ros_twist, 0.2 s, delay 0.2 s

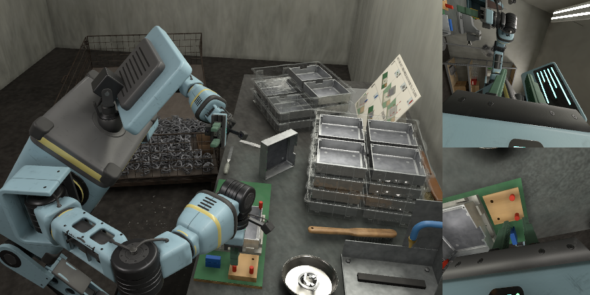R 536 -154 85, 0 -1 -100, 5 -100 1, 26. L 409 181 243, 4 -95 31, -3 31 95, 40. Base. Camera 662 -1001 989, -16 82 -54, 98 19 0

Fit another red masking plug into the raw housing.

right_twist: {linear: {x: 0.002, y: -0.003, z: -0.086}, angular: {x: 0.00, y: 0.00, z: 0.00}}
right_gripper: {position: 0.026}
left_twist: {linear: {x: 0.000, y: 0.000, z: 0.000}, angular: {x: 0.00, y: 0.00, z: 0.00}}
left_gripper: {position: 0.040}
cmd_vel: {linear: {x: 0.000, y: 0.000}, angular: {z: 0.00}}
